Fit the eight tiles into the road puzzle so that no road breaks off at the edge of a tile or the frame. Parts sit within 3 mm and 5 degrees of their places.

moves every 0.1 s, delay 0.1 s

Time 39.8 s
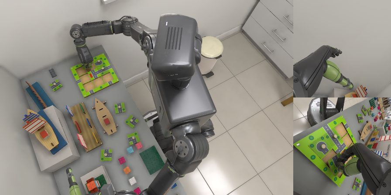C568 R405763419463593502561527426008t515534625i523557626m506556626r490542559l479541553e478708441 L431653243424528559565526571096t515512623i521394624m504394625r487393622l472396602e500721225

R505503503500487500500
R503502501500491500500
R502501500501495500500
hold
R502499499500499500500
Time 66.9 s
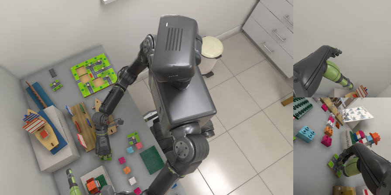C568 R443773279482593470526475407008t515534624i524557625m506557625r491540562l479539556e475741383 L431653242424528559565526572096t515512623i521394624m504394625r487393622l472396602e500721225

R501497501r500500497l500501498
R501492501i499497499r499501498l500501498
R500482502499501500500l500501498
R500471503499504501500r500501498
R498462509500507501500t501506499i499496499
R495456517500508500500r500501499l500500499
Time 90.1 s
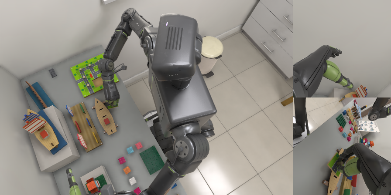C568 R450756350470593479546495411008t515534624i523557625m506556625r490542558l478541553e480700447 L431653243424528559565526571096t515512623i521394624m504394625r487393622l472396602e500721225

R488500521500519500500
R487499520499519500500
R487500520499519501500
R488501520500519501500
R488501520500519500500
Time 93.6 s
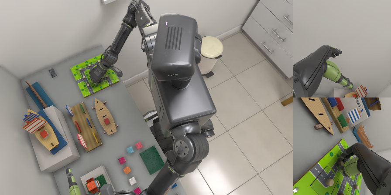C568 R423772390478596517429496430007t515534624i524556625m505556625r490542557l478541552e491690454 L431653243424528559565526571096t515512623i521394624m504394625r487393622l472396602e500721225

Rt500507498
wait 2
R501499500t500504499i500499500m500497499
Rt500500501i500500501m500500501
R501498500t500498500i500502500m500502500
R501497500t500496500i500504500m500504500
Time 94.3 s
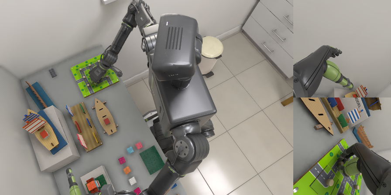C568 R423772390478596517429496430009t515533625i524556626m505557626r489543557l478541552e491690454 L431653243424528559565526571096t515512623i521394624m504394625r487393622l472396602e500721225

R500490500t500490499i501513499m500512499r500499502l500500502
R500482499t500481500i500522500m500523500l501498503
R498475492t500485500i500518500m501518500r501497504l501498504
R496471485501500501500r501498504l500499502
R494466478502500502500r500498504l500500502
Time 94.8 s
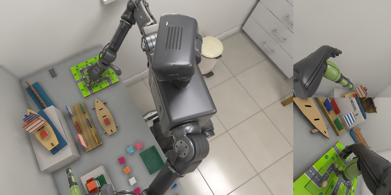C568 R422764388478596517429496430048t515516624i524578625m506579625r490541560l478539555e489686454 L431653243424528559565526571096t515512623i521394624m504394625r487393622l472396602e500721225

R492463474502500502500r500499503
R492466475502500502500r500500502l501500502
R494472478501500502500r500500502
R496479483r500500502l500500502
R497486488501500501500r500500502l500500502
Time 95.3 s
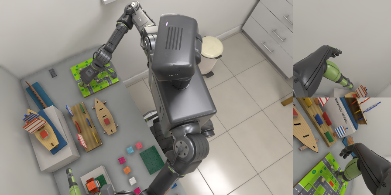C568 R418747376475595520429495430050t515514624i524579625m506580625r490540564l479539557e485693451 L431653243424528559565526571096t515512623i521394624m504394625r487393622l472396602e500721225

R499493493r500501501
hold
hold
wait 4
R501499499
hold
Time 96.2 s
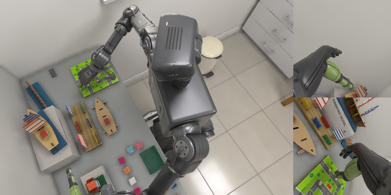C568 R417745374474594521429496430050t515514624i524579625m506580625r490540566l478539559e482697449 L431653243424528559565526571096t515512623i521394624m504394625r487393622l472396602e500721225

hold
hold
hold
hold
hold
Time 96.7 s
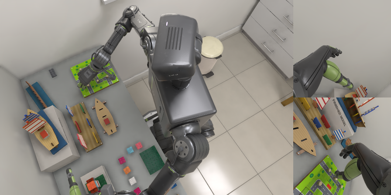C568 R417745374474594521429496430050t515514624i524579625m506580625r490540566l478539559e482698449 L431653243424528559565526571096t515512623i521394624m504394625r487393622l472396602e500721225

hold
hold
hold
hold
hold
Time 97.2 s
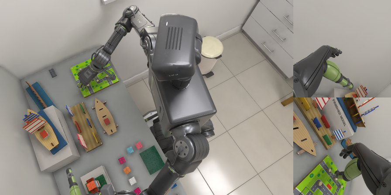C568 R417745373474594521429496430050t515514624i524579625m506580625r490540566l478539559e482698449 L431653243424528559565526571096t515512623i521394624m504394625r487393622l472396602e500721225

done
